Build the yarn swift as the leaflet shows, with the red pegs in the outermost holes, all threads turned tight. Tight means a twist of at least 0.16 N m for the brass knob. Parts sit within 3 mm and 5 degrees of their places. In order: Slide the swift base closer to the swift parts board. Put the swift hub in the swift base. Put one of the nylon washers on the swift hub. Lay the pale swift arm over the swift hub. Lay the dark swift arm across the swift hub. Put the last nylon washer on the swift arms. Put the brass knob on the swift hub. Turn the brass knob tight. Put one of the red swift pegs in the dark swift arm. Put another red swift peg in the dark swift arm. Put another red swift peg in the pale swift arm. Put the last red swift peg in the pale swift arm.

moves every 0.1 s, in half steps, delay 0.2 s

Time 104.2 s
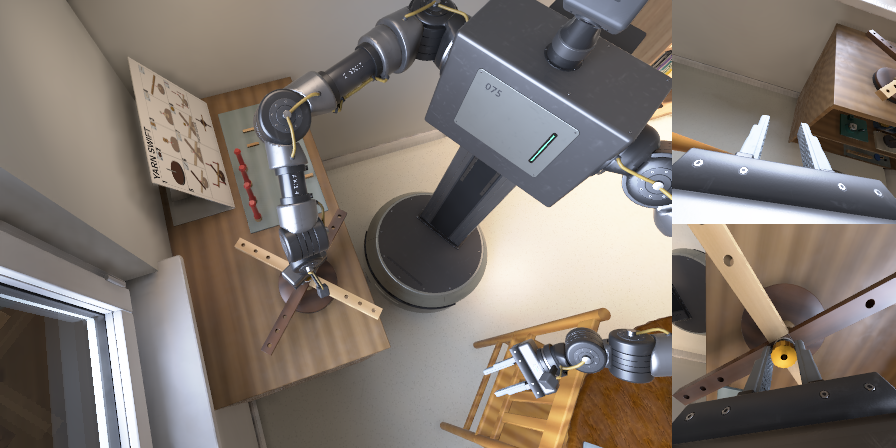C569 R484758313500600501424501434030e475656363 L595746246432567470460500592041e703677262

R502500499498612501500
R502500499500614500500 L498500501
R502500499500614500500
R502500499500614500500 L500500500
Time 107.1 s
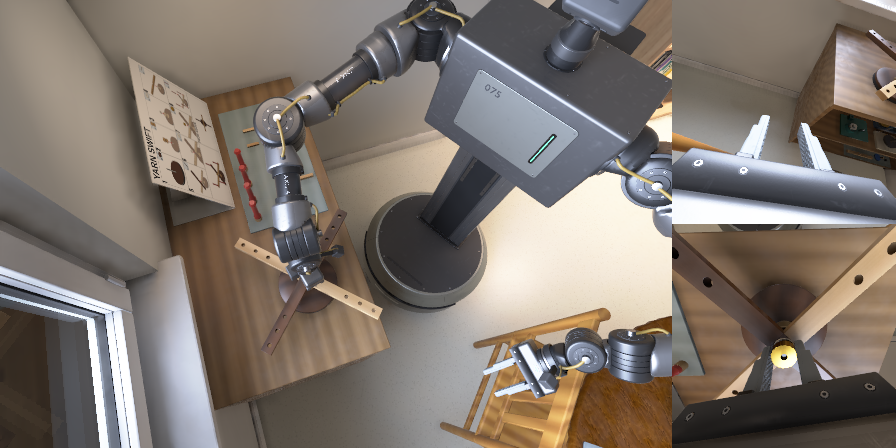C569 R484758313500600500551500414030e473668368 L595746246432567470460500592041e703677262

hold
R498500501500474500500
R499500503500432500500e500480496
R499500503500400500500
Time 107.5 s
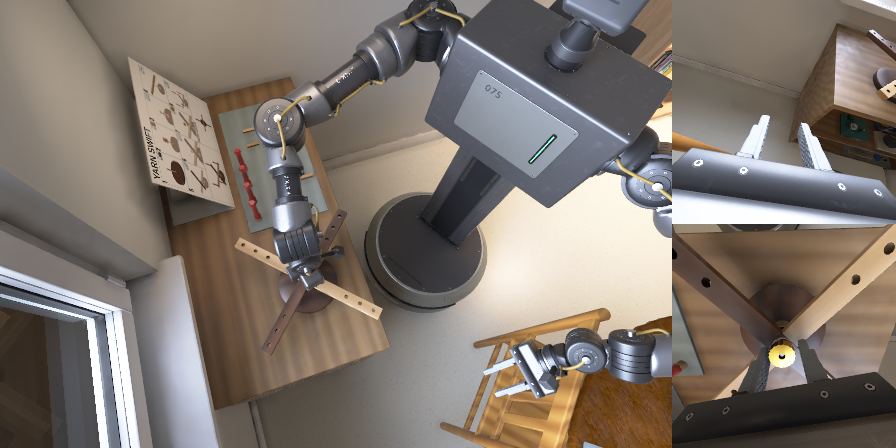C569 R484758312500600500552500415039e473668367 L595746246432567470460500592041e703677262

R500498500500390500500
R500500500500388500500
R500498500500388500500e502472492
R500500500500388500500
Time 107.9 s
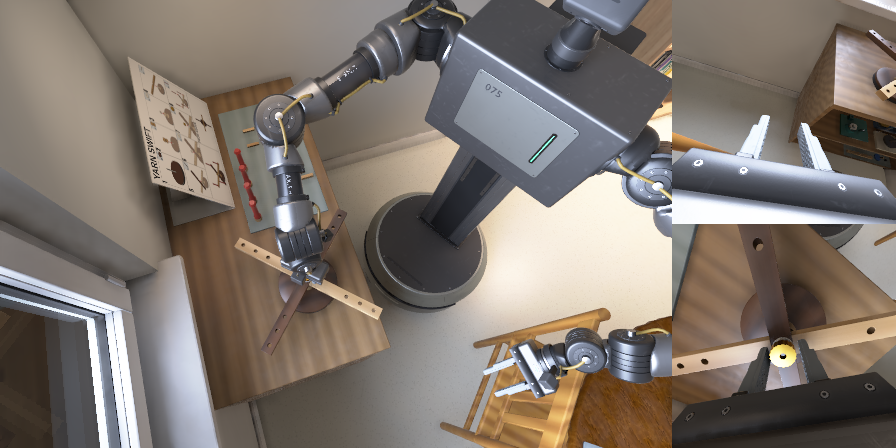C569 R484758312500600500594500466039e473664367 L595746246432567470460500592041e703677262

R500500500498390501500
R500500500500388500500
R500498500500388500500e507468489
R500500500500388500500
